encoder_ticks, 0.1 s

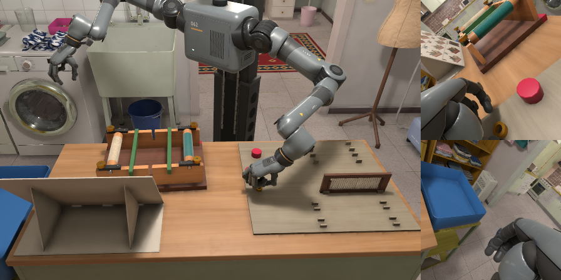R joints 61 103 -69 124 62 -55 69, 563 -379 221, 0 0 -100, 95 -30 0, 37, tips 17 20 123, 26 74 125, 6 74 124, -13 40 66. L joints -17 68 9 103 98 -63 -55, 437 460 33, 1 0 -100, -63 78 0, 20, tips 17 -21 107, 26 -72 109, 6 -44 75, -13 -40 66. Torso joints 706. Base. Camera 1204 821 839, -64 -48 -60, -60 80 1
2743,3219,1261,3460,2754,1417,2834,37,17,20,123,26,74,125,6,74,124,-13,40,66,1856,2823,2152,3220,3164,1331,1420,20,17,-21,107,26,-72,109,6,-44,75,-13,-40,66,706,0,0,2048

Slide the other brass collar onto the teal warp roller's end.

2743,3219,1261,3460,2754,1417,2834,38,17,19,123,26,73,125,6,74,124,-13,40,66,1859,2820,2146,3219,3161,1333,1420,20,17,-21,107,26,-71,109,6,-43,75,-13,-40,67,706,0,0,2048
